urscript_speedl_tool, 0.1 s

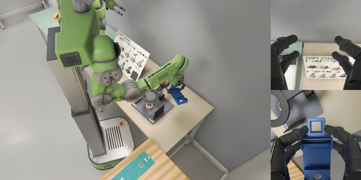R 250 925 735, 4 100 9, 96 -7 28, 27, tips 18 -20 146, 18 23 146, -18 38 146, -18 -36 146. L -127 718 1354, 55 69 47, 64 0 -76, 71, tips 18 43 147, 18 -43 146, -18 -44 147, -18 43 146. Base. Camera 1203, 0 79 62, 100 0 0

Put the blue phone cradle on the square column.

speedl(in_tool([0.065, -0.027, -0.040, -0.13, 0.08, 0.69]), a=5) # right
rq_move(231) # right
set_thumb([0.000, 0.000, 0.000]) # right
set_index([0.000, 0.000, 0.000]) # right
set_middle([0.000, 0.000, 0.000]) # right
set_ring([0.000, 0.000, 0.000]) # right
speedl(in_tool([0.000, 0.000, 0.000, 0.00, 0.00, 0.00]), a=5) # left
rq_move(110) # left
set_thumb([0.000, 0.000, 0.000]) # left
set_index([0.000, 0.000, 0.000]) # left
set_middle([0.000, 0.000, 0.000]) # left
set_ring([0.000, 0.000, 0.000]) # left
set_base([0.000, 0.000, 0.00])
